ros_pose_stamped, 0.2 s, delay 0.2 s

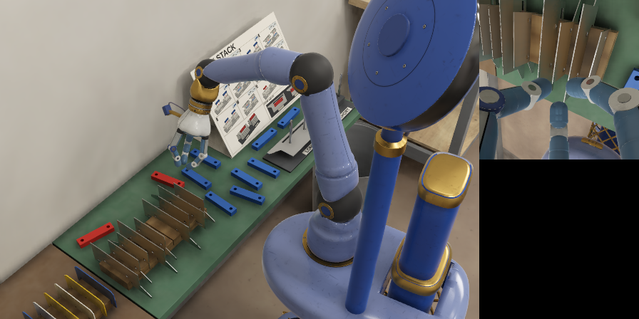R 484 36 193, 8 47 -88, -50 -75 -44, 17, tips 0 -17 146, 14 8 147, -15 8 147. Base. Camera -226 1026 1379, 34 -63 -70, -88 -47 -1
pose: {position: {x: 0.4845, y: 0.0364, z: 0.1930}, orientation: {x: -0.934, y: 0.260, z: 0.024, w: 0.244}}
gripper: {position: 0.0169}
thumb: {thumb_x: 0.0000, thumb_y: -0.0166, thumb_z: 0.1463}
index: {index_x: 0.0140, index_y: 0.0078, index_z: 0.1468}
middle: {middle_x: -0.0145, middle_y: 0.0081, middle_z: 0.1467}
base: {forward: 0.0000, left: 0.0000, turn_left: 0.000}

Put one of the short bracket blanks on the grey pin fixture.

pose: {position: {x: 0.5075, y: 0.1328, z: 0.1864}, orientation: {x: -0.975, y: 0.183, z: 0.041, w: 0.123}}
gripper: {position: 0.0174}
index: {index_x: 0.0147, index_y: 0.0073, index_z: 0.1468}
middle: {middle_x: -0.0150, middle_y: 0.0083, middle_z: 0.1466}
base: {forward: 0.0000, left: 0.0001, turn_left: 0.000}
